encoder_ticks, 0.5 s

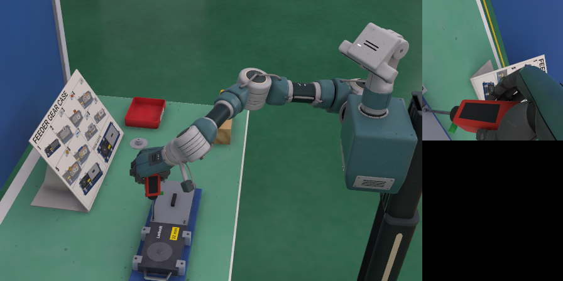R joints 101 -12 -94 57 -124 89 -136, 644 158 225, 11 -48 -87, 97 24 -1, 36, tips 15 18 124, 21 69 126, 4 70 125, -12 71 121, -28 67 110. Torso joints 689. Base. Camera 387 1287 1236, 7 -79 -60, -99 -11 3
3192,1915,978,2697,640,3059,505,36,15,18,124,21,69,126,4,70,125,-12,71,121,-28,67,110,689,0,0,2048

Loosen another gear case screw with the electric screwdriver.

3186,1914,974,2695,639,3056,507,22,14,52,114,20,50,119,4,60,122,-13,67,120,-27,66,109,689,0,0,2048
